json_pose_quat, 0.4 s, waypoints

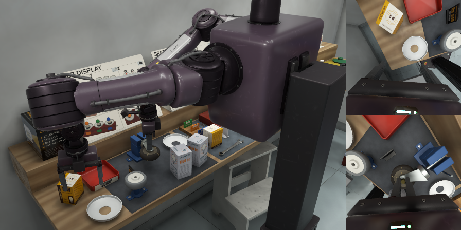R 457 54 116, 0 1 -100, 75 -66 0, 12. L 405 379 154, -1 0 -100, -50 -86 1, 97. Base. Camera -343 743 810, 62 -63 -47, -72 -69 -1
{"right": {"position": [0.457, 0.054, 0.116], "rotation": [0.002, -0.912, -0.410, -0.002], "gripper": 0.012}, "left": {"position": [0.405, 0.379, 0.154], "rotation": [0.002, 0.966, -0.260, -0.003], "gripper": 0.097}, "base": [0.000, 0.000, 0.000]}

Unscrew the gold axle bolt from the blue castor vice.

{"right": {"position": [0.456, 0.052, 0.116], "rotation": [-0.001, -0.630, -0.777, 0.003], "gripper": 0.000}}
